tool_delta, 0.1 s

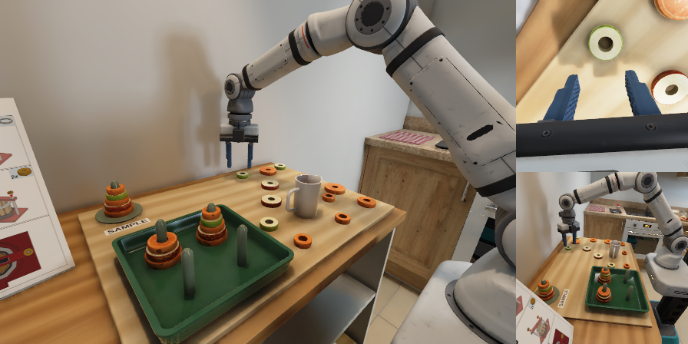R -48 239 718, 1 100 -1, 100 -1 -2, 50. Base. Camera 306, 1 34 94, 100 -4 0

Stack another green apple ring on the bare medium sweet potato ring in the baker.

R529506508500501500500 B500500500
